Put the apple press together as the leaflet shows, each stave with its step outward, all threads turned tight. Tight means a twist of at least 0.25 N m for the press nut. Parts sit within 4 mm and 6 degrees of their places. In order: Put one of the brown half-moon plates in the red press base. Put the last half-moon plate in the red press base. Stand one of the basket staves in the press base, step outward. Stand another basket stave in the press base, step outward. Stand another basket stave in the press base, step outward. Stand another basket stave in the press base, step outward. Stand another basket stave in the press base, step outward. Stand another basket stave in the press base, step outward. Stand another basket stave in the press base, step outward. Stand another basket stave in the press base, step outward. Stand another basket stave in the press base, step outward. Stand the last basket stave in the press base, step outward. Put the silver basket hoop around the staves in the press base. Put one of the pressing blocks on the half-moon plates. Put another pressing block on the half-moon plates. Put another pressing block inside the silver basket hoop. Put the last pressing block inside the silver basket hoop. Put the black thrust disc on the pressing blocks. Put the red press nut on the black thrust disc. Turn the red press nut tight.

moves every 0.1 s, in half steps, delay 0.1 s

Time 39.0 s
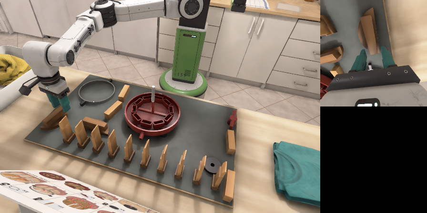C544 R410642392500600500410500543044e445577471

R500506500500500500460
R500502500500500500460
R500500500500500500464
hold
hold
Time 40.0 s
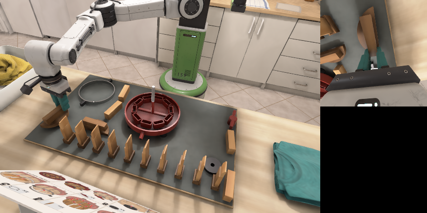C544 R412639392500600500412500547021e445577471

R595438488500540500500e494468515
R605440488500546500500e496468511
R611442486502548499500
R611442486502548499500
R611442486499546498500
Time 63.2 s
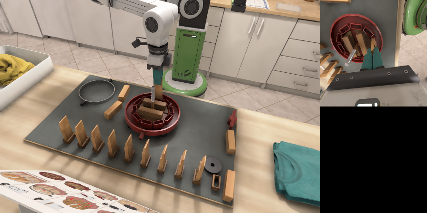C544 R503617407504600499530500595007e445554473

R503510500502500506500
R503512500
R501512502
R500510500
R500506500
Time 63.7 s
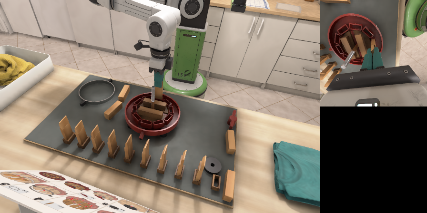C544 R504620407501600500530499595007e445555470

hold
hold
R500502500500500500517
hold
hold
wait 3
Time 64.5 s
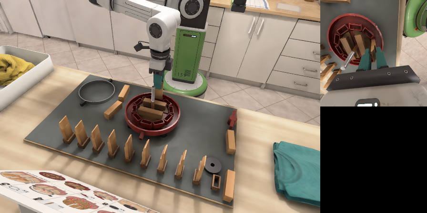C544 R504621407501600501530499595023e445556469

R501492502
R501474502e503476503
R500450500
R499422496500498500500
R506408482500490500500
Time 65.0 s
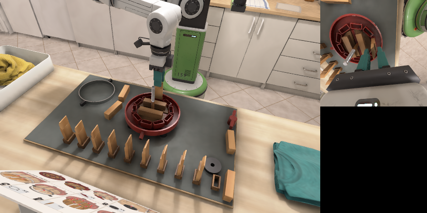C544 R504616407501600500530499595024e446551470

R519414451500472500500
R533436418500456500500e533472412
R542466397500444500500e539492391
R545488389498438501500e545508386
R545500386498436501500
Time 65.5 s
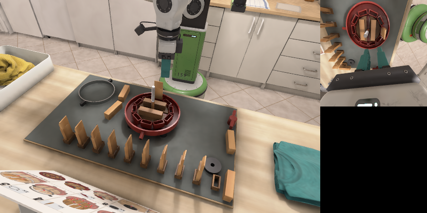C544 R510597391501600501501499600024e452543455

R544500385498436501500
R544500385498436501500
R544500385498436501500e569516408
R544500385498436501500e579512410
R546498383497436500500e585514415
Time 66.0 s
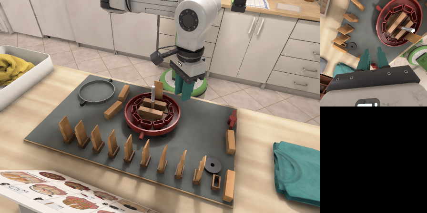C544 R522597362500600501446499584024e468548427

R546500383497436500500e594516419
R541510387498438501500e600518426
R538532395498442501500e599526435
R531562416497454500500e581538450
R517594449497474500500e544554471
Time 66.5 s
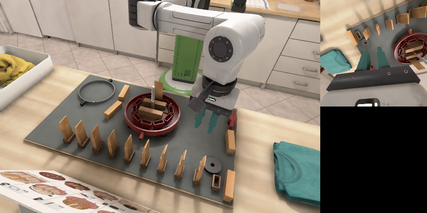C544 R534599332500600501409500542024e493553407

R505610478498490501500e512560490
R498604494
R500582500
R498554501497500500500
R498530501
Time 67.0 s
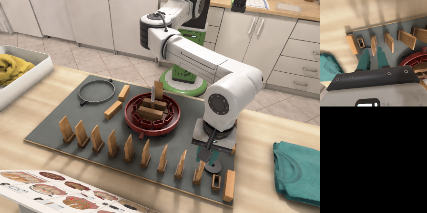C544 R536623326500600501405500531024e499566403

R498516501
R502508499
hold
hold
hold
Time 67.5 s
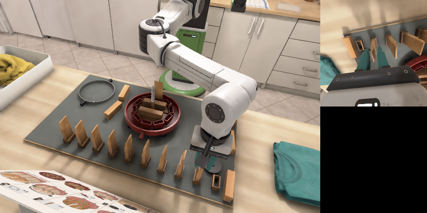C544 R536628325500600500405500531024e499569403

hold
R501498502500500500476
hold
hold
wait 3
R500496500
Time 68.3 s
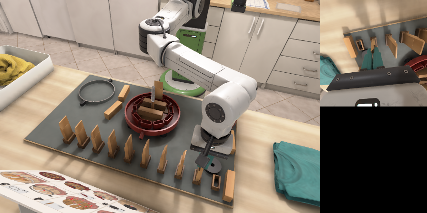C544 R536628326500600500405500531007e498569403

R500482500
R501460502
R499428508500508500500e494456502
R494410521500518500500e481442511
R483418551500544500500
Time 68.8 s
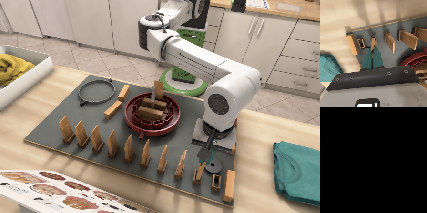C544 R536620326500600500405500532007e498565404

R474442582502570499500
R470466598498584501500e413474555
R470482604498588504500e416474562
R467492606500590506500e426476562
R467492606500592506500e435476562
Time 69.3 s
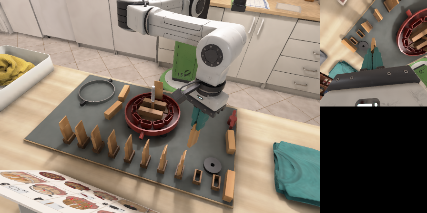C544 R530606346498600498440501580007e479555415

R467492606499592508500e443468563
R467492606501590507500e451466562
R467492606502590506500e455466564
R469492607504592505500e457466567
R469496607503592503500e460466573
